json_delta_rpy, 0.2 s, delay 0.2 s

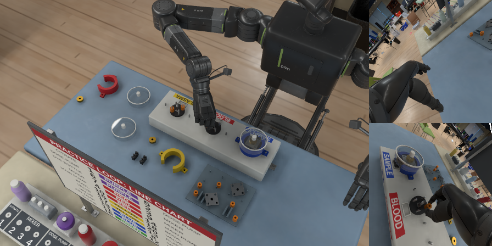R 408 -196 97, 0 0 -100, 71 70 0, 3, tips 16 35 124, 16 62 125, 7 45 64, -10 41 58, -22 41 52. L 439 327 180, 0 0 -100, -100 0 0, 96, tips 15 12 123, 21 -106 124, 4 -106 125, -13 -107 122, -28 -104 102. Base. Camera 1130 148 1200, -50 -31 -81, -53 85 0

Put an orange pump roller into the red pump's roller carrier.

{"right": {"position": {"x": -0.3, "y": -0.3, "z": -4.4}, "grip": 0.00}, "left": {"position": {"x": 0.3, "y": 0.2, "z": -0.2}}}
